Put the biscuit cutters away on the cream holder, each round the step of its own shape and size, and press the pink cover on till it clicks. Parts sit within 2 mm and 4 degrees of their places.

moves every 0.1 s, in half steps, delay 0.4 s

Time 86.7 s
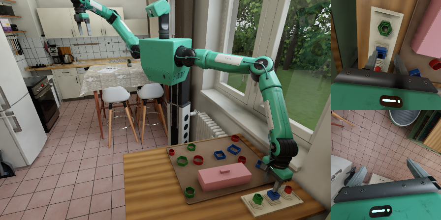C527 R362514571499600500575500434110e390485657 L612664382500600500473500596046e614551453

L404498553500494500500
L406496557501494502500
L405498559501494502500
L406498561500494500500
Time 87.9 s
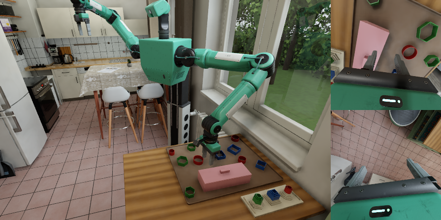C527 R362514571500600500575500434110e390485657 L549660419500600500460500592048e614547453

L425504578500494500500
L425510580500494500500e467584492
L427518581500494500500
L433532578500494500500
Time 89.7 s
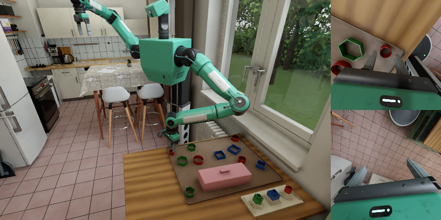C527 R362514572500600500575500434110e390485657 L506678462500600500449500586048e596598454

L503528501
L501530502
L501524502
L501514502
L501506502
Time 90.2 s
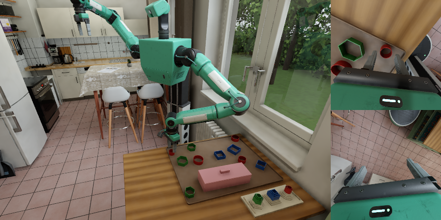C527 R362514571500600500575500434110e390485657 L507679462500600500449500586048e596599455

hold
hold
L501498502500500500481
hold
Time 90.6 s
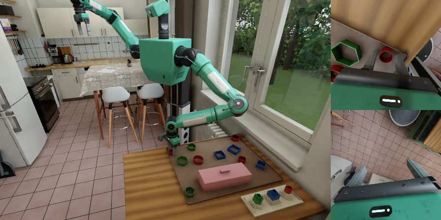C527 R362514571500600500575500434110e390485657 L507685462500600500449500586048e595601456

hold
hold
L502494499
L507464496
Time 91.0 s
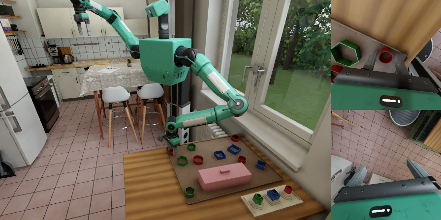C527 R362514571500600500575500434110e390485657 L507685462500600500449500586047e595601456

L513430490
L528418476
L545418462500500500500
L560432448
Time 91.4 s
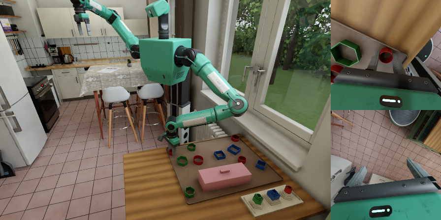C527 R362514571500600500575500434110e390485657 L507685462500600500449500586035e595601456

L572448438
L581466433
L584478431500502500500
L584488433
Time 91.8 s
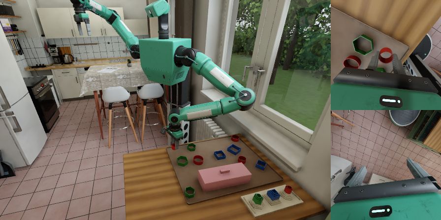C527 R362514571500600500575500434110e390485657 L512668457500600500449500586035e602587452

L587494436
L590496436
L591498438
L590498441
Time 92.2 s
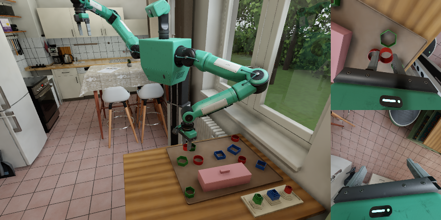C527 R362514571500600500575500434110e390485657 L529660442499600500449500586035e612562452

L593498442499502498500
L593498444
L596498447
L596498449
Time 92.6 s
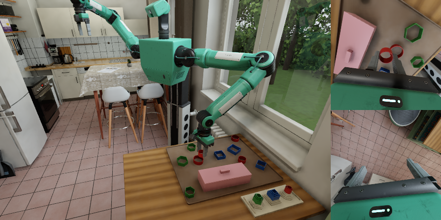C527 R362514571500600500575500433110e390485657 L549659427499600500450500586035e615544454

L597498451500502500500
L598500453
L598498453
L598498457
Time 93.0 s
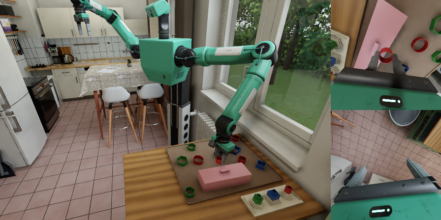C527 R362514571500600500575500434110e390485657 L569659414500600500450500587035e615534455

L601498458
L603500461499502498500
L602500464
L601502467
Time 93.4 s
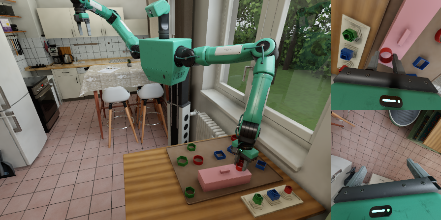C527 R362514571500600500575500434110e390485657 L591659402499600500451500587035e615532456

L603504466
L600512468
L594520474500502500500
L565530484
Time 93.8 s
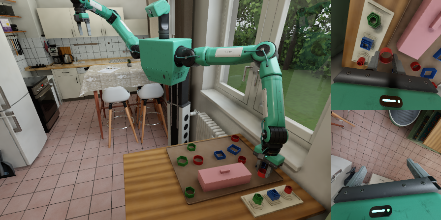C527 R362514571500600500575500434110e390485657 L614659393499600500452500588035e616536456

L534536494
L513524502
L502506503
hold
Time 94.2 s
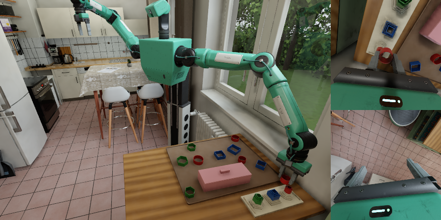C527 R362514571500600500575500434110e390485657 L636662385499600500452499588035e615549454

hold
hold
hold
hold
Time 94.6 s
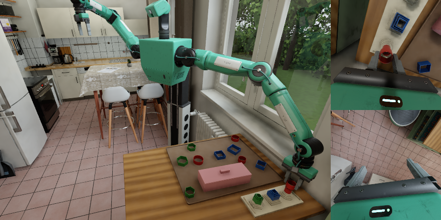C527 R362514571500600500575500434110e390485657 L640668384499600500452500588035e614557453

hold
hold
hold
L499500505
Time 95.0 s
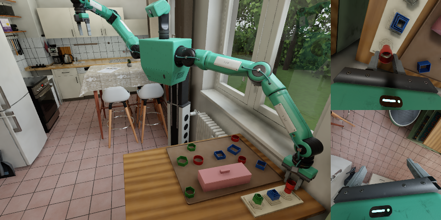C527 R362514571500600500575500434110e390485657 L640668384499600500452500588035e614557453

L499508505
L500526504
L500542504
L499536503
L501518502
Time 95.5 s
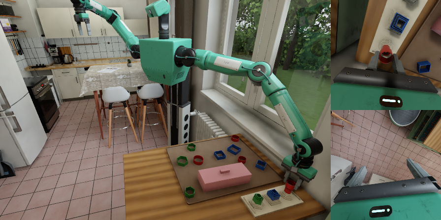C527 R362514571500600500575500434110e390485657 L640668384499600500452500588035e614557453

L499504503
hold
hold
hold
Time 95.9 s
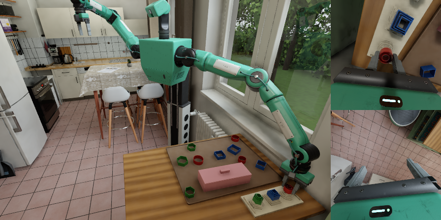C527 R362514571500600500575500434110e390485657 L640676384499600500452500588035e612564453

L501498502
L503498501
L501502502
L499506503
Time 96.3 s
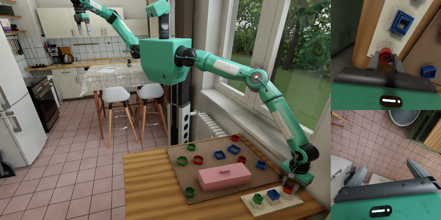C527 R362514571500600500575500434110e390485657 L640676384499600500452500588035e612565453

L499506503
L499504503
hold
hold
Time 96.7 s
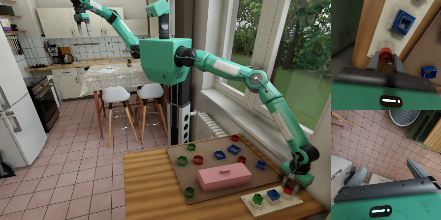C527 R362514571500600500575500434110e390485657 L640677384499600500452500588035e612566453

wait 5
L500496504500500500510
hold
hold
hold
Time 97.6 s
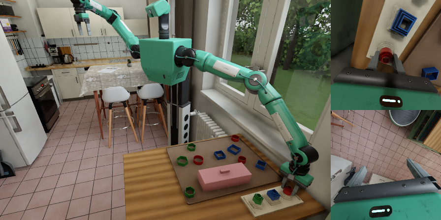C527 R362514571500600500575500434110e390485657 L640679384499600500452500588035e611567453

L497480502
L488452503
L467438503499502498500
L433446505500504500500
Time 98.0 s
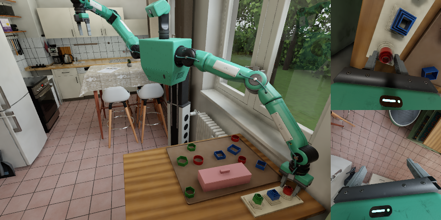C527 R362514571500600500575500434110e390485657 L640678385499600500452500588045e611567453

L408462506500506500511
L403480505500506500500
L400490504501506502500
L398496505501506502500
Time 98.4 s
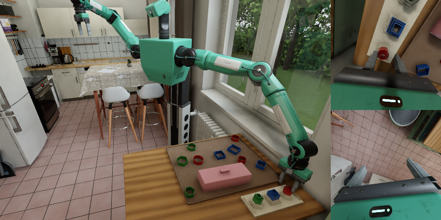C527 R363514571499600500575500434110e390485657 L635669385500600500453500588045e614557453

L398498505500506500500
L398498505500506500500
L399498507
L397498508498504501500
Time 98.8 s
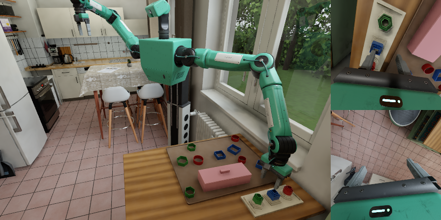C527 R362514571500600500575500434110e390485657 L613665386500600500457500591056e615548454

L396498506498506501500
L400498504501506502500
L398498505501506502500
L399498507500506500500
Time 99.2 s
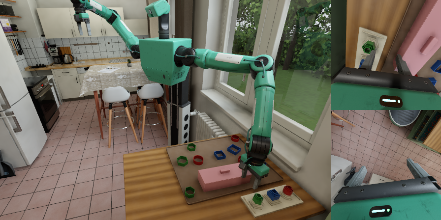C527 R362514571500600500575500434110e390485657 L590665387500600500461500592056e614550453

L399500507500506500500e472546480
L398502505500506500500e465548477
L398504505500506500500
L401510506500506500500
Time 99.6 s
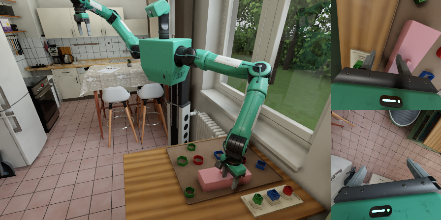C527 R362514571500600500575500434110e390485657 L567665387500600500465500594056e612557451

L403520505498506501500
L408532506498506501500
L429540506500504500500
L461544505
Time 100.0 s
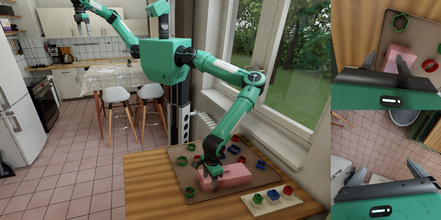C527 R362514571500600500575500434110e390485657 L545667389500600501470500595056e605567447

L486534504
L499514503
hold
L501498502
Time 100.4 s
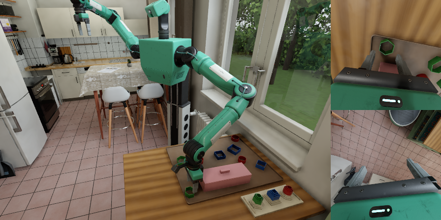C527 R362514571500600500575500434110e390485657 L527674389500600501473500596056e594580443

hold
hold
hold
L501498502
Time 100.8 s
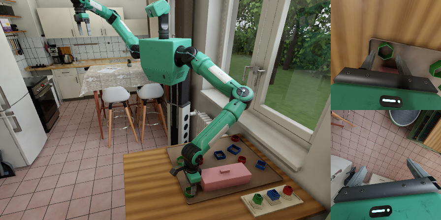C527 R362514571500600500575500434110e390485657 L526678389500600500473500596056e592583443

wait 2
L502512499
L502526499
L501528502
L501522502
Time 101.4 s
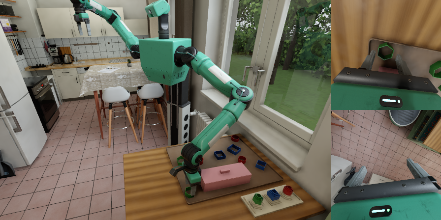C527 R362514571500600500575500434110e390485657 L526678389500600500473500596056e591583443

L501514502
hold
L501500502
L501498502498502501481
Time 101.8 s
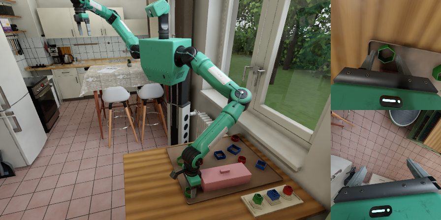C527 R362514571500600500575500434110e390485657 L526682389500600500473500596056e590586443

L501498502
L501498502500500500500
hold
L501492502
